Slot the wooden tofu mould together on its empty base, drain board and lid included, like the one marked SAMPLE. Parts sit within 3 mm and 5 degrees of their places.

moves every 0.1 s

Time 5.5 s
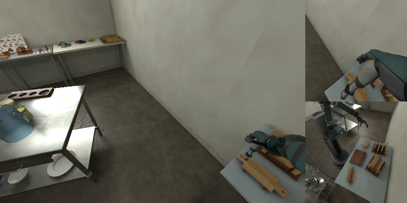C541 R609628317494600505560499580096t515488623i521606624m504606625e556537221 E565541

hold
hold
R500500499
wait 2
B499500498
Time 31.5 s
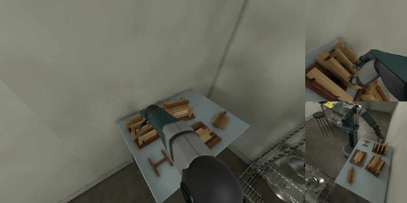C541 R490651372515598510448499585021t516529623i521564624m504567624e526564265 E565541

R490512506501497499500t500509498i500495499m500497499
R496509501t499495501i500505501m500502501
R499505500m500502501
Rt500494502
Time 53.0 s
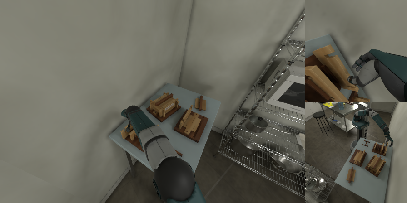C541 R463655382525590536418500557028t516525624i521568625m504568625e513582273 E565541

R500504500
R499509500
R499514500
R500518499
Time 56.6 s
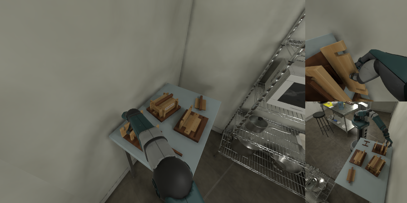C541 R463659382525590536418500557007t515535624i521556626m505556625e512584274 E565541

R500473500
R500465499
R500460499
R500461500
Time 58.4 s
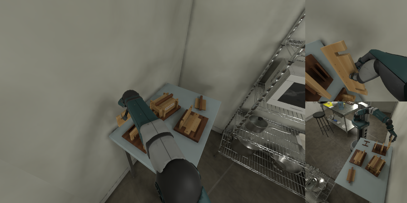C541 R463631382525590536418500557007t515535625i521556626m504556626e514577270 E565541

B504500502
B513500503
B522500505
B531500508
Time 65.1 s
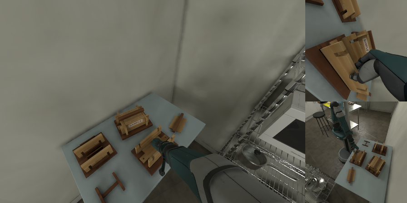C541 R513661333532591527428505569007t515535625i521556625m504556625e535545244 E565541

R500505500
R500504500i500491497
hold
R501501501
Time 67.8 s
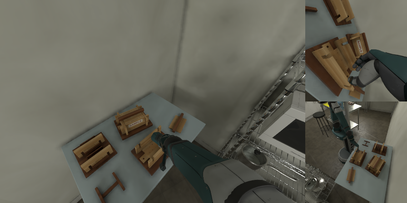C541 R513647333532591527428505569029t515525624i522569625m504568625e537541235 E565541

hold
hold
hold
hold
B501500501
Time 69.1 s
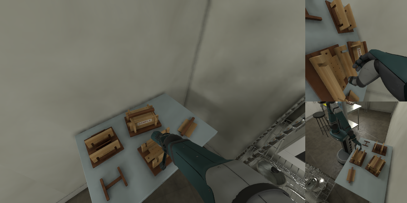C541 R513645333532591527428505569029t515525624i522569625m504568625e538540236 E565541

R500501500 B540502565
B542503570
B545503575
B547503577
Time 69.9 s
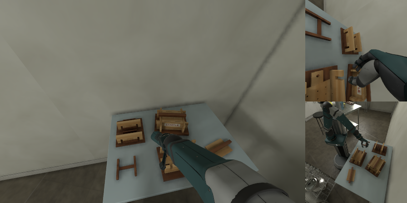C541 R513646333532591527428505569029t515525624i522569625m504568625e537540235 E565541

B548504579
B546504575
B545503572
B542503567
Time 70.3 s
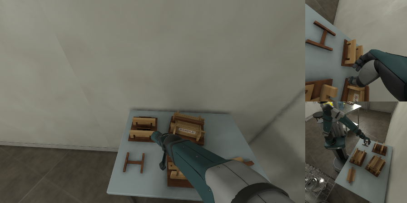C541 R512646333532591527428505569029t515525624i522569625m504568625e538540236 E565541

B539503565
B534503558
B531502550
B527502541
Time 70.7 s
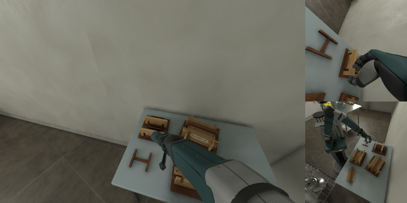C541 R513646333532591527428505569029t515525624i522569625m504568625e537540235 E565541

B522501535
R500500500 B517501527
B511501520
B506501512
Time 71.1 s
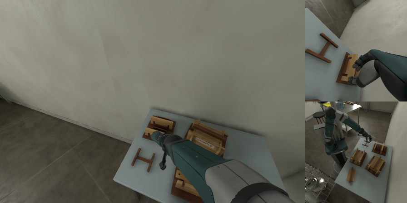C541 R513646333532591527428505569029t515525624i522569625m504568625e537540234 E565541

R501499499
hold
R500500500
hold
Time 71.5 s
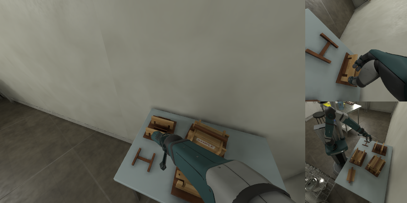C541 R513646333532591527428505569029t515525624i522569625m504568625e537540235 E565541

hold
hold
hold
hold
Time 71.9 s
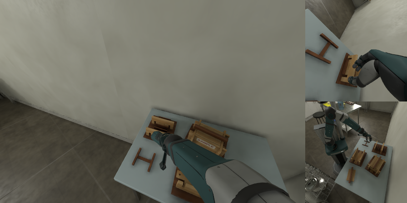C541 R513646333532591527428505569029t515525624i522569625m504568625e537540235 E565541

R500500502500503502500 B500500500
R500499504499506504500
R500499505499507505500
R500499506499508506500
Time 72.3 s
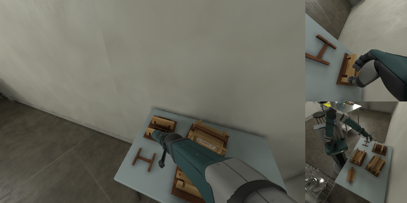C541 R513646334529592524433502574029t515525624i522569625m504568625e537541235 E565541

R500499507499510508500
R500499509498512509500
R500500511498513510500
R500500512498514511500
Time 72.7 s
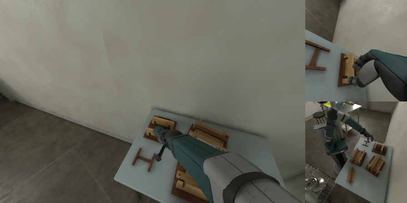C541 R512646338520596517447496584029t515525624i522569625m504568625e537542238 E565541

R500499512498514511500
R500499512499514511500
R500500512499514511500
R500500513498513511500
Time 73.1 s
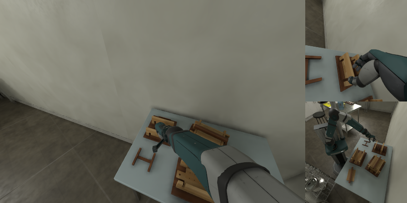C541 R512645343506599512467491594029t515525624i522569625m504568625e537544242 E565541

R500501513498513511500
R500501513499514511500
R500501513499514512500
R500501513499513511500
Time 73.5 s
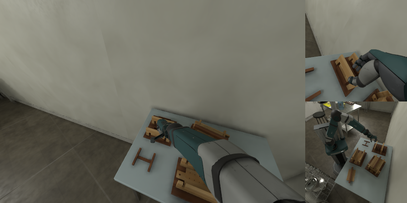C541 R511646349491599509489490599029t515525624i522569625m504568625e537546246 E565541

R501502513499513511500
R501503514499513511500
R500503514499513512500
R500504514499513512500
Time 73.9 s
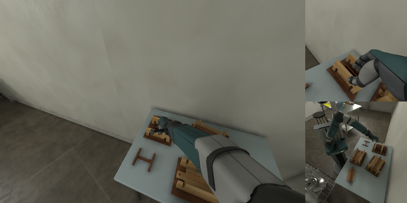C541 R510647355476597510510492599029t515525624i522569625m504568625e537548250 E565541

R500505514499513512500
R500507514499513511500
R500509513499511510500
R500511511499509509500
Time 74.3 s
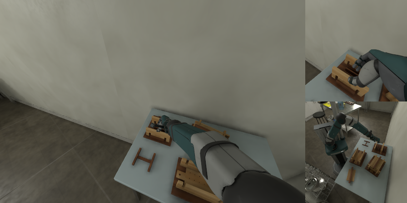C541 R509650361462592514529498596029t515525624i522569625m504568625e536552255 E565541

R500515507500506506500
R501518504500503503500
R501516501
R501510500
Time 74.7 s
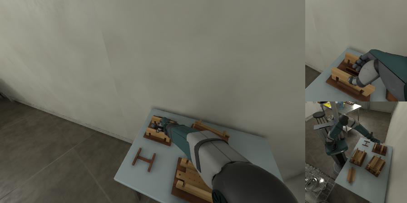C541 R509657363458590516535500594029t515525624i522569625m504568625e536556259 E565541

hold
R500501499
hold
R500500500
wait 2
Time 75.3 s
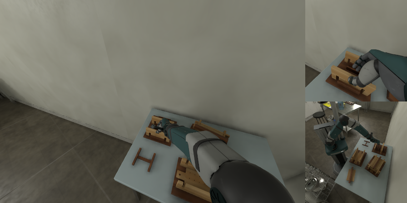C541 R509658363458590516535500594029t515525624i522569625m504568625e536556260 E565541

R500504500
R500509500
R501514500
R501517500
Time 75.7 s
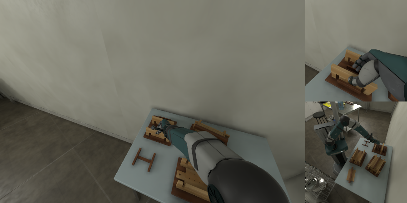C541 R509661364458590516535500594029t515525624i522569625m504568625e535558262 E565541

R500518500
R500515500
R500511500
R501507500
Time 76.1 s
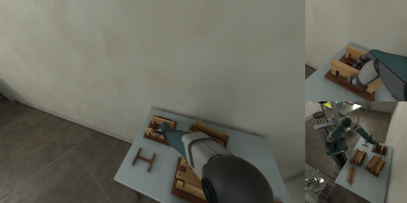C541 R509668364458590516535500594029t515525624i522569625m504568625e535561265 E565541

hold
R500501499
R500500499
hold
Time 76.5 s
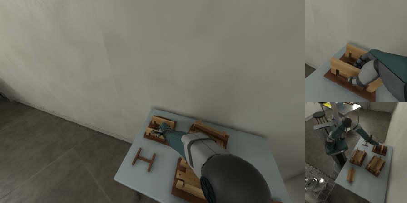C541 R509669363458590516535500594029t515525624i522569625m504568625e535562265 E565541

hold
Rt500504500i500497500m500496500
hold
Rm500496500
Rt500503500i500497500m500496500
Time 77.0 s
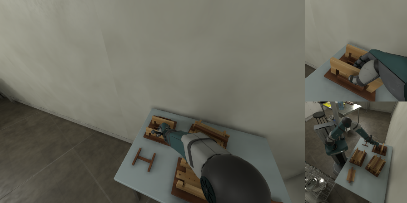C541 R509669363458590516535500594022t515528624i522566625m504564625e535562265 E565541

Rm500496500
Rt500503500i500497500m500496500
Rt500503500i500497500m500496500
Ri500497500m500496500
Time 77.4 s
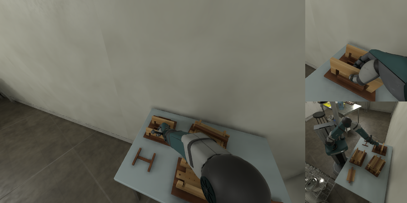C541 R509669363458590516535500594014t515532624i522562625m504559625e535562265 E565541

Rt500503500i500497500m500496500
Rt500503500i500497500m500495500
Rt500498500i500497500m499500500
Rt500498500i500497500
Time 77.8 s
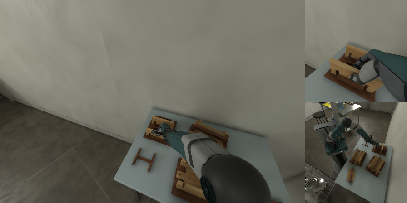C541 R509669364458590516535500594012t515531624i522559625m504557626e535561265 E565541

Ri500496500
hold
Ri500496500
Ri500496500
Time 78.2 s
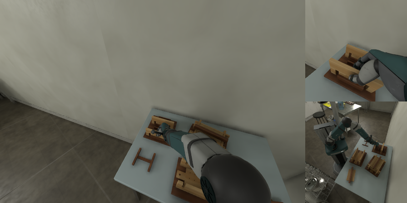C541 R509669363458590516535500594011t515530624i522555625m504558625e535562265 E565541

Rt500503500i499499500m501499500
Rt501510498i499496498m501497499
Rt502516495i499493496m501495498
Rt502517495i499490496m500495498
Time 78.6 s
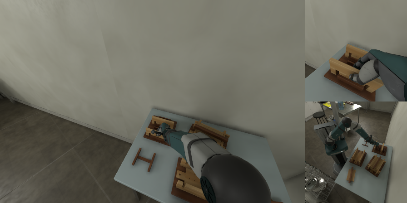C541 R509669363458590516535500594008t515533624i521555625m504556625e535562265 E565541

Ri499489496m500494498
hold
Rt501515495i499488495
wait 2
R500494500
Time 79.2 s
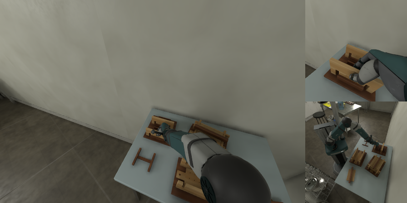C541 R509669364458590516535500594007t515533624i520555625m504556625e535562265 E565541

R500489500
R500486499
R500483499
R500478500
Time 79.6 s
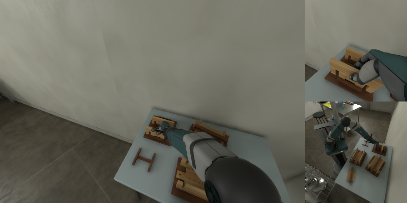C541 R509663363458590516535500594007t515533624i520555625m504556625e535559263 E565541

R500473500
R500466500
R500461500
R500462500
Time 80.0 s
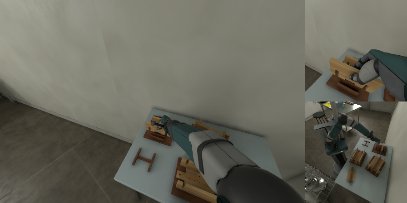C541 R509649364458590516535500594007t515533624i520555625m504556625e536553256 E565541

R500467499
R500473500
R500478500
R500485500
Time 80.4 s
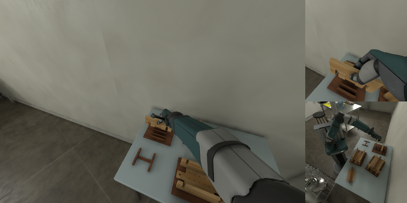C541 R509637364458590516535500594007t515533624i520555625m504556625e537549251 E565541

R500491500
hold
hold
hold
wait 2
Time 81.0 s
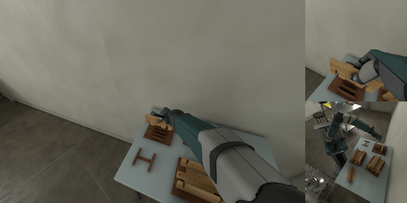C541 R509635364458590516535500594007t515533624i520555625m504556625e537548250 E565541

B498500497
B494500488
B487500475
R501499499 B480501463
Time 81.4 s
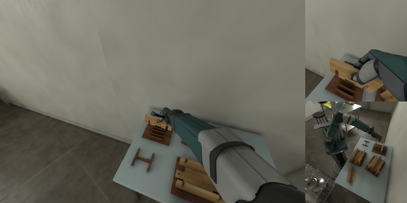C541 R509635364458590516535500594007t515533624i520555625m504556625e537548250 E565541

B474501452
B469502443
B464502435
R501499500 B462502430
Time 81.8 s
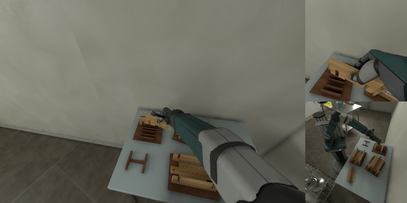C541 R509635364458590516535500594007t515533624i520555625m504556625e537548250 E565541

B460503426
R501500500 B459503424
B460503426
R500500500500500500500t500515495i500489496m500494497 B463503431
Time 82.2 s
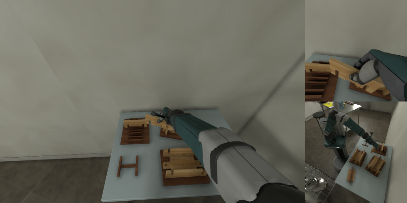C541 R510635364459590516535500594007t515533624i520555625m504556625e537548249 E565541

R501500500 B466502437
B470502446
B475501453
R500499500 B481501465
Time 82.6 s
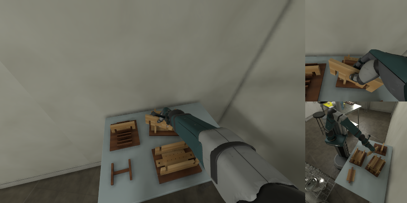C541 R510635364459590516535500594007t514533624i521554625m504556625e538548250 E565541

B488501477
R500500500 B494500489
R499500500 B495500495
B490500492
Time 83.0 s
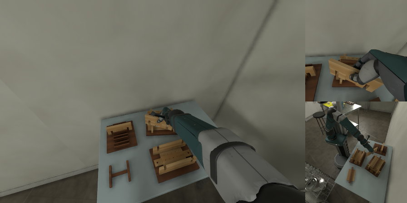C541 R509635363458590516535500594007t514533624i521554625m504556625e537548250 E565541

B482501484
B473501478
R501499499 B465501475
B458501470
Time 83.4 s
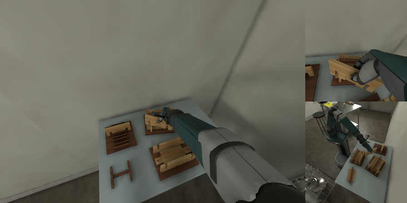C541 R509635364458590516535500594007t514533624i521554625m504556625e536548249 E565541

B452502463
B446502458
R500500500 B441503456
B436503451
